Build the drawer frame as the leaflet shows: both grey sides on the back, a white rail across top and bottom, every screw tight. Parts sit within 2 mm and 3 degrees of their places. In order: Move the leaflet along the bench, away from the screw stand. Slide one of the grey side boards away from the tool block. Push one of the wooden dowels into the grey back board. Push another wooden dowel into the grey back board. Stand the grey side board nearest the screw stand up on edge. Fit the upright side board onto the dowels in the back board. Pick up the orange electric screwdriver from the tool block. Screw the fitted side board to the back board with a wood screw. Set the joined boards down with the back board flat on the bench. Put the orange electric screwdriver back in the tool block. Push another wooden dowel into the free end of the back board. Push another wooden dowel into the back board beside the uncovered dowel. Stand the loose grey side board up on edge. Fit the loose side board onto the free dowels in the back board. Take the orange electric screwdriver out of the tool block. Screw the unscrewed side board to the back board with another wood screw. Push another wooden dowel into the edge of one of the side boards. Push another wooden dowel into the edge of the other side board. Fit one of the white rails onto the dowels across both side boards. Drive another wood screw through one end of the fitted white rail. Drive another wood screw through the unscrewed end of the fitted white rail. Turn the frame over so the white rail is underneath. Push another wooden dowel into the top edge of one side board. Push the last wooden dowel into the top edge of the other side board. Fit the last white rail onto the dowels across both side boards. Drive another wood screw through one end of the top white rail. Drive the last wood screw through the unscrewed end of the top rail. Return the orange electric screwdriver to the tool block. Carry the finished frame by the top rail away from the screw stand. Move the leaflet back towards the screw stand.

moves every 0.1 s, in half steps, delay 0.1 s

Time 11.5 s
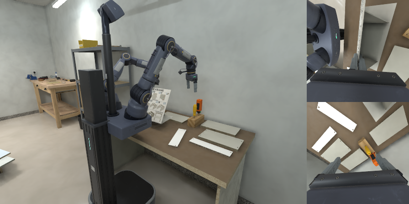C516 R578564553511599507477495597110e520482495 L493576607472587459551549571002e435503617

L406494572500462503500
L408494572500462503500
L407492574499460502500
L407492574500458500500
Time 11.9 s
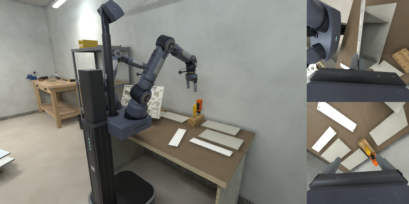C516 R578564553511599507477495597110e520482495 L473575622485587453528550582002e415497618

L406496573500460500500
L404498571499458502500
L402502570500458503500
L402504567500458503500
